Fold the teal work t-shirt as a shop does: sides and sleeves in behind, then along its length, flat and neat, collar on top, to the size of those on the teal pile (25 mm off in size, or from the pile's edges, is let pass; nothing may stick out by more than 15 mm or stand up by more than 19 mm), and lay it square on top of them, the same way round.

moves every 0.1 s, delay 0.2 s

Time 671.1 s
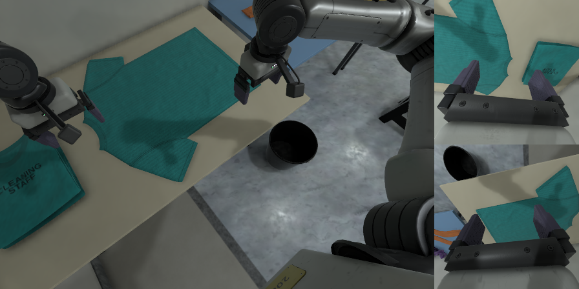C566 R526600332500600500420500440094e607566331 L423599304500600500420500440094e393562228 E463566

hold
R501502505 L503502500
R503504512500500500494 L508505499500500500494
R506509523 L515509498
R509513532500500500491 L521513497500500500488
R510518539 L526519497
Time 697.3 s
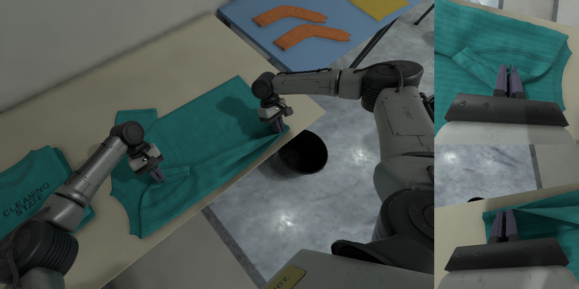C566 R561669339540575447420500440004e605594328 L454664290540574446420500440005e414607240 E463566

R504492495506500505500 L514477480506500505500
R504493495506500505500 L515479479506500505500
R505495494506500505500 L515481479506500505500
R506496491507500505500 L516482477506500504500
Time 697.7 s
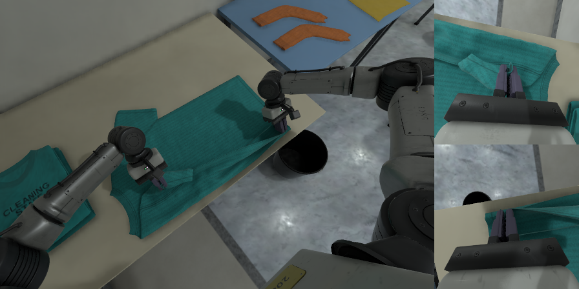C566 R562665337535582454420500440004e611590326 L459654282534582454420500440005e405603233 E463566

R507496489507500505500 L517482475506500504500
R509496488507500505500 L518483474507500505500e490489493
R510496487506500505500 L518484474507500505500
R511497486506500505500 L518487473506500505500
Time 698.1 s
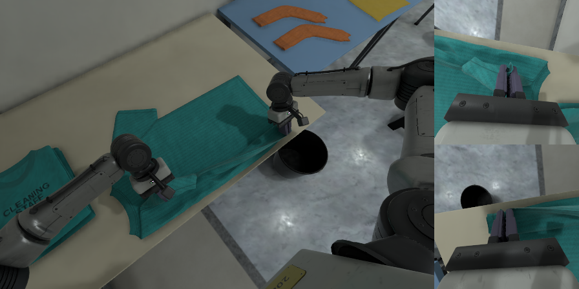C566 R564663334529588462420501440004e618586322 L466646273529588462420500440005e400599228 E463566

R511498485507500505500 L519489473506500505500
R511499484507500505500 L519493473507500505500
R510499485507500505500 L519496474507500505500
R510501486507500506500 L518501474507500505500
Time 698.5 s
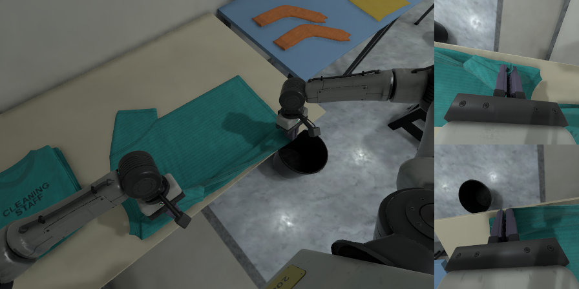C566 R569662328522593471420501440004e627581317 L473640262522593471420500440005e397596227 E463566

R510503486508500506500 L518504474507500506500
R510505485508500506500 L518507474508500506500
R510506485508500506500 L518509474508500506500
R510508486507500506500 L518512474507500506500
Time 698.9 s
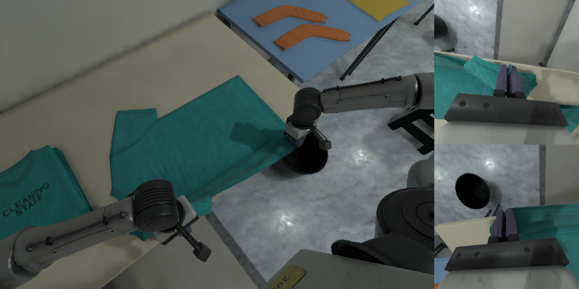C566 R573662322515597482420501440004e634576311 L481640251514597481420500440005e399597228 E463566

R510508486507500506500 L518515474507500506500
R509508486507500506500 L516517477507500505500
R508508487506500505500 L514516480506500504500
R505507490505500504500 L510513484504501503500
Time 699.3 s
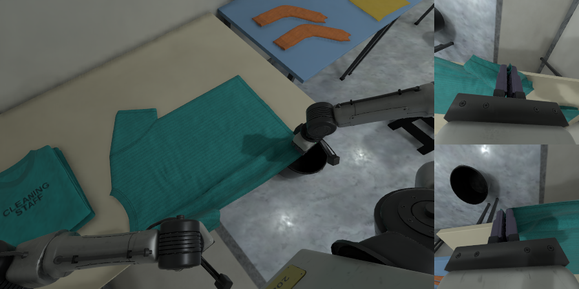C566 R577665316506600492420501440004e639571306 L488645240505600492420500440005e405603233 E463566

R503505494 L507510489503500503500
R502502497502500501500 L503506495
L501502498
L500500500
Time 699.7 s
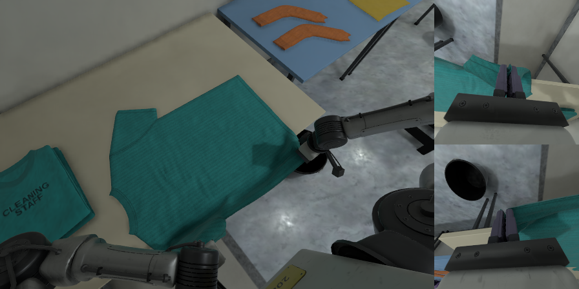C566 R579668311501600499420500440004e641569303 L493651233500600499420500440005e411610235 E463566

hold
hold
hold
hold
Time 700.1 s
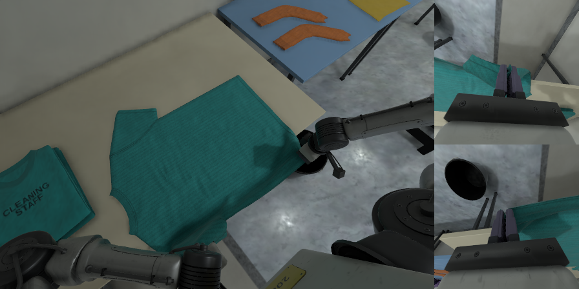C566 R580668311500600500420501440004e641569303 L493651232500600500420500440005e412610235 E463566

hold
hold
hold
R499500502498500499500 L498498502499500499500
R498500503496500497500 L496497505496500497500
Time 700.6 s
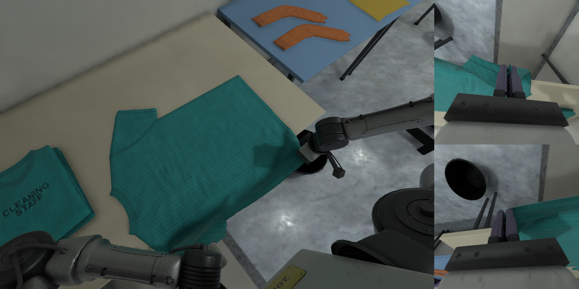C566 R580668311500600500420501440004e641569303 L493651233500600500420500440005e412610235 E463566

R497499505493500495500 L492496510493500495500e485488492
R495498506491500493500 L490496513491500493500e482486489
R494497508489500492500 L488496516489500492500
R494497508488500491500 L487495518488501490500
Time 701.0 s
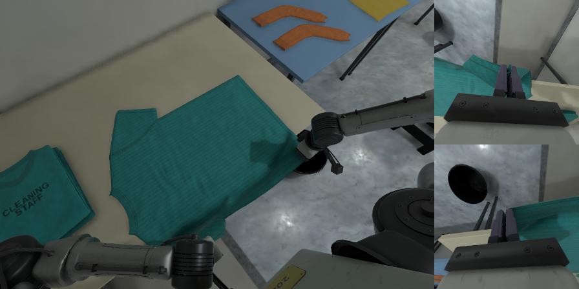C566 R579668313505600493420500440004e640570304 L491650235505600493420500440005e408608233 E463566

R494497509487500490500 L486496519488500490500
R494497509487500490500 L486497519487500490500
R494498508487500490500 L486498519487500490500
R494499508487500490500e479515517 L486498520488500490500
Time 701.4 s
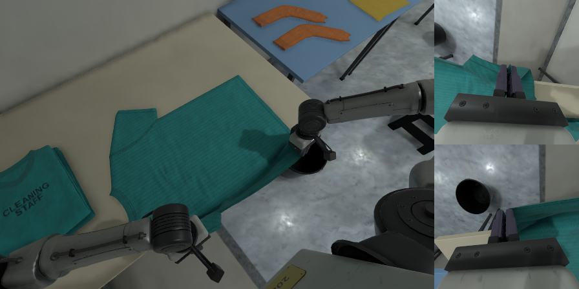C566 R576667316518595476420500440004e635576310 L486648243518595476420500440005e401603227 E463566

R493500508489500491500 L485500520489500492500
R494500508491500493500 L484501520491500493500
R495500507492500494500 L485502520492500494500
R495500508492500494500 L485503521492500494500
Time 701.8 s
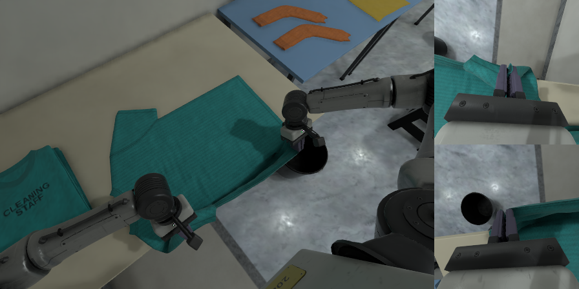C566 R574667319530587460420500440004e627583316 L480648251530587460420500441005e398602224 E463566

R494500508492500494500 L485505522492500494500
R494500509492500494500 L484506522493500494500
R495500508493500494500 L485506521493500495500
R495500507493500494500 L485506520493500495500
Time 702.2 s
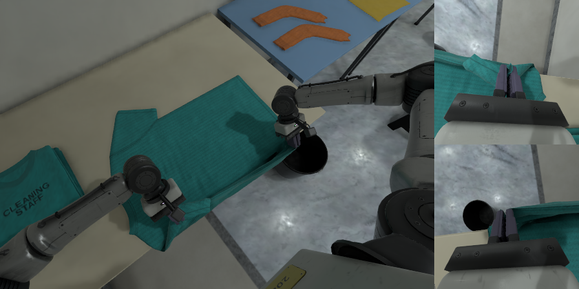C566 R572667323537578450420500440004e620587320 L473650260537578450420501440005e399603224 E463566

R495500507494500495500 L486507520494500496500
R495500507495500496500 L486508519495500497500
R495501507497500497500 L486510518497500498500
R495502507497500498500 L486511518497500498500
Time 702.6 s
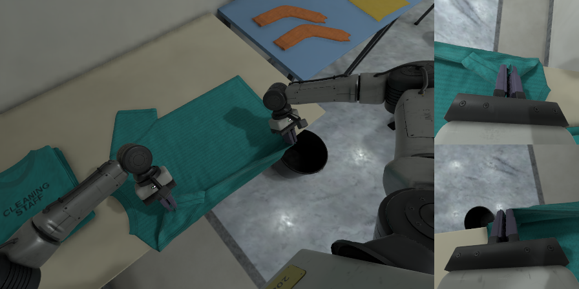C566 R569667326543570443420500440004e614591324 L467652268543571443420500440005e402605227 E463566

R495502507497500498500 L487513518498500498500
R495502507498500498500 L487514518498500498500
R495503507498500498500 L488516518498500498500
R496504507497500498500 L488517517497500498500
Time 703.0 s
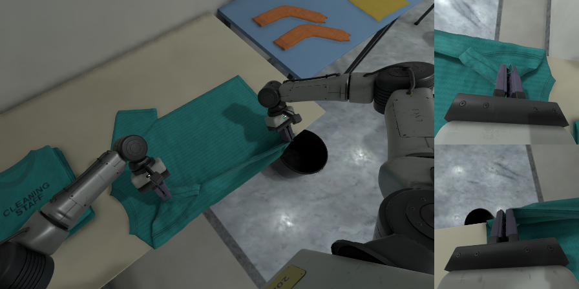C566 R567667329545566440420500440004e610594326 L462657276545567440420501440005e406607231 E463566

R496503506 L489516515
R497502505498500499500 L490515513498500499500
R497502504499500499500 L493512510
R498502503499500499500 L496509507499500499500
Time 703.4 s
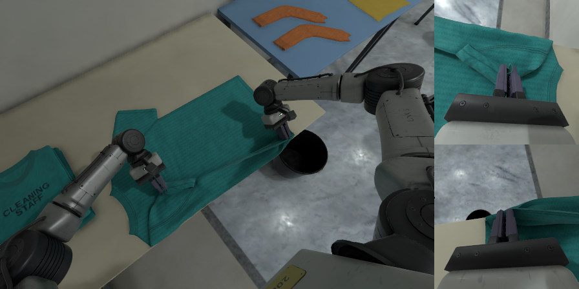C566 R566668331546563438420500440004e605596327 L457664283547563438420501440005e412609236 E463566

R499501501
L499501501
hold
hold
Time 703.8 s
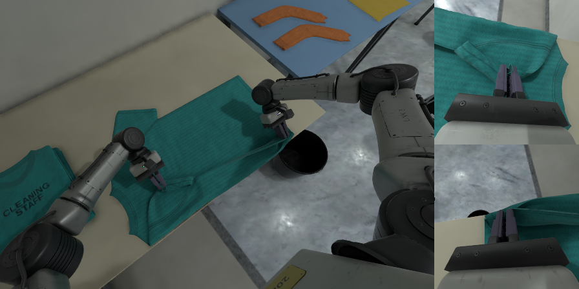C566 R565669332547562437420500440004e603597328 L455667285548561437420501440005e416611239 E463566

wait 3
R500501501 L498503502
R500502503 L497505504500500501500
R500503503 L496507506
R500503503 L496506506
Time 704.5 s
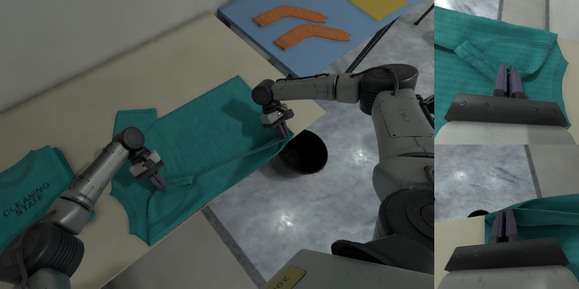C566 R565669333547562437420500440004e603597328 L455668286547562437420501440005e417611239 E463566

R499503503 L496507505
R499503503 L497506505
L497504503
hold
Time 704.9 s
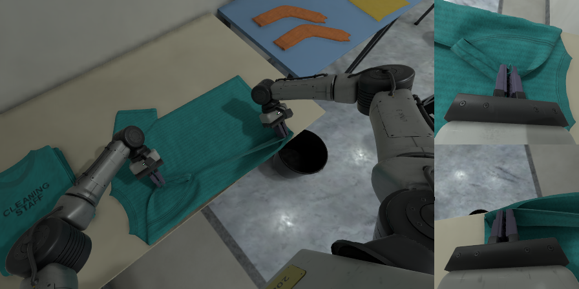C566 R565670334547562437420500440004e602598328 L453670288547562437420500440005e420611242 E463566

L499501500499500501500
L500500500
L501500500500500500500
L500500500
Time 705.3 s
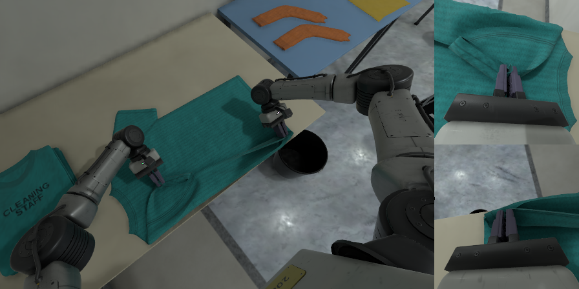C566 R565671334547562437420500440004e602598328 L453671289547562437420499440005e421611243 E463566

R500501500500499500511 L500500500500500500510
L500500500e499496502
R500501500500500500500
hold
